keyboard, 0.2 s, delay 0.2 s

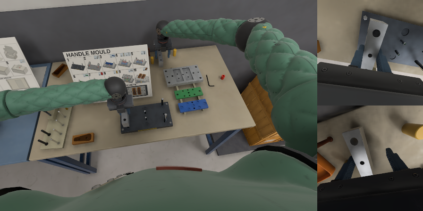R 28 767 832, 0 100 0, 99 0 11, 75. L -170 703 362, 0 100 0, 99 0 15, 30. Base. Head -9 60. Camera 1654, 0 87 50, 100 0 0

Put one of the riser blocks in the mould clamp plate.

L> a1 f15 x10
